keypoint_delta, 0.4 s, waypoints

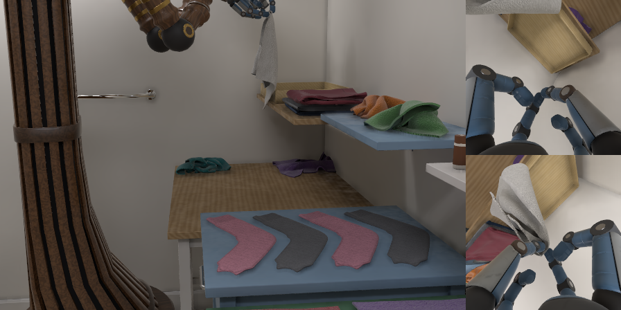R 135 -129 2063, 66 74 13, 74 -67 7, 4, tips 0 -8 178, 34 0 132, 1 15 181, -34 0 133. L 115 -132 2291, 67 74 -1, -74 67 -6, 0, tips 0 6 176, 34 0 132, 1 -10 178, -34 0 132. Camera 1282, 0 20 98, 100 1 0

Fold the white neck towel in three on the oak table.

R501499500501498500495505500t500504498i500500500m499490495r500500500 L501499500497502500498502500t500498499i500500500m500504498r500500501
